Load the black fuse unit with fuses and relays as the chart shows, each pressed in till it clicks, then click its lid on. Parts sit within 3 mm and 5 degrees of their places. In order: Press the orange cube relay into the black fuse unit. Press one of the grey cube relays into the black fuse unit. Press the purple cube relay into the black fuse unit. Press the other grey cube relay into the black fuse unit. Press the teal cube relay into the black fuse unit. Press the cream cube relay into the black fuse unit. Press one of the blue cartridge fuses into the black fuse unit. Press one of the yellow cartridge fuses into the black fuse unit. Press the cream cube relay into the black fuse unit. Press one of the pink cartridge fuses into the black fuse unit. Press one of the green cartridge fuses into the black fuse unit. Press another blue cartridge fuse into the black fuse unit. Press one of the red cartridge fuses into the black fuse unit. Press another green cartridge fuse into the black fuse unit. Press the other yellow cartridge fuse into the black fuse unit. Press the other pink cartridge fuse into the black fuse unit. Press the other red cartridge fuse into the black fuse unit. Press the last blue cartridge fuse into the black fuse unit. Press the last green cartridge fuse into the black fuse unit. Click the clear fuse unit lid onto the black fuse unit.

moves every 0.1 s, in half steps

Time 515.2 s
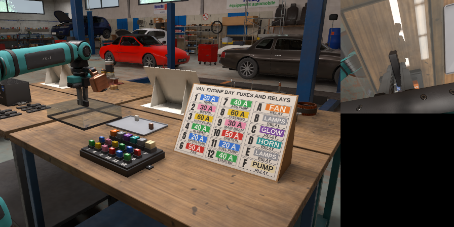C516 R405576547499600501562500579014

R608496416
R608498416
R608498416
R609498419
R609498419
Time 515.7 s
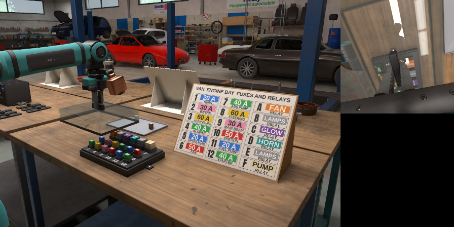C516 R426576531499600501562500579014

R610498417
R608500416
R606498415
R603498413
R589498418
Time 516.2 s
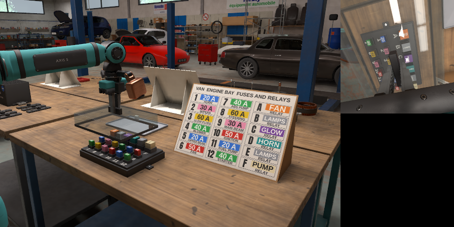C516 R447575515499600501562500579014

R568502426
R531516444
R496534463
R479564479
R478584490
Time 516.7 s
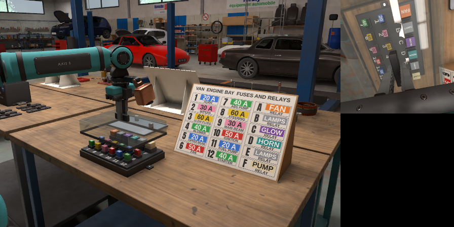C516 R454580505500600500562500578014

R486582496
R492564498
R496536498
R496516498
hold
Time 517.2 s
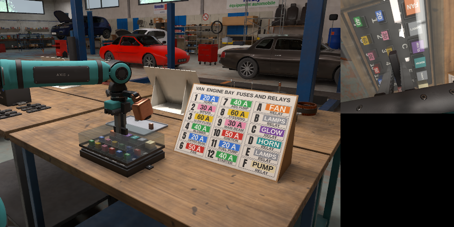C516 R452592504500600500562500578014

hold
R498498499
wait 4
R496496500
hold
hold
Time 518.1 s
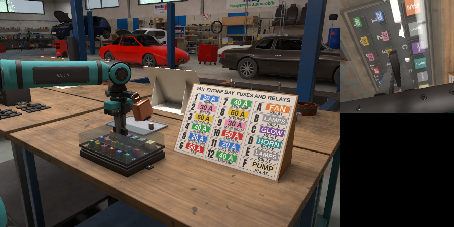C516 R452593505500600500562500578014

R498498499
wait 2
R498502499502502501500
R498506499
R498508499
R498510499
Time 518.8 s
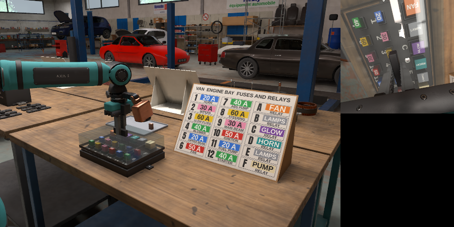C516 R452594505499600501563500578014

R498514499
R498520499
R498526499
R498526499
R498526499
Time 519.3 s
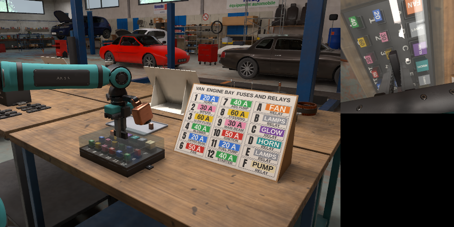C516 R452597505500600501563500578014

R498522499
R498508499
R498496499
R498492499
hold
hold
hold
R498496499500500500536
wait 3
R498494499
R498488499
R498470499
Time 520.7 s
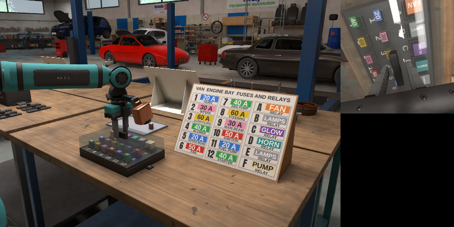C516 R452596505500600501562500578048

R499446497
R499408497
R499380497
R498370499
R496380498
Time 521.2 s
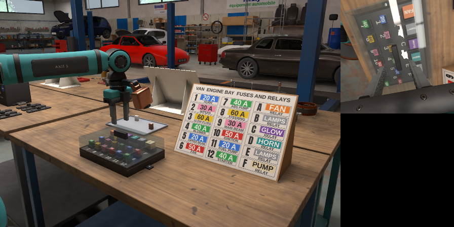C516 R452579505500600501563500578050

R496406498
R496432498
R498460499
R498480499
hold
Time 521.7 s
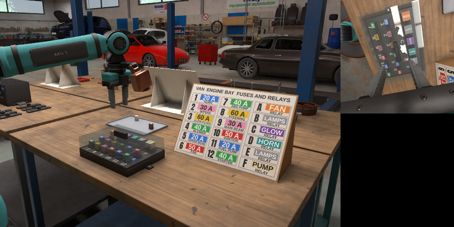C516 R452566505500600501563500578050

hold
hold
hold
hold
hold
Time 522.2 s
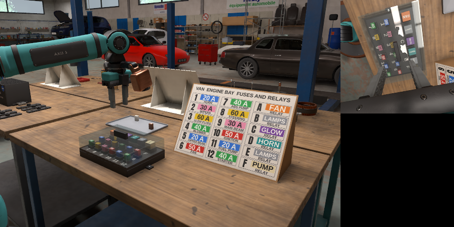C516 R452566504499600501563500578050

hold
hold
hold
hold
hold
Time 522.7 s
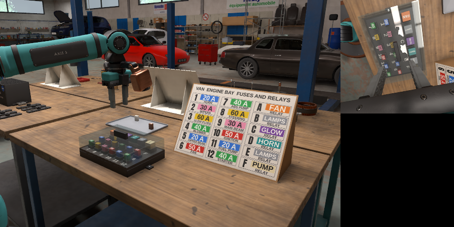C516 R452566504499600501563500578050

done
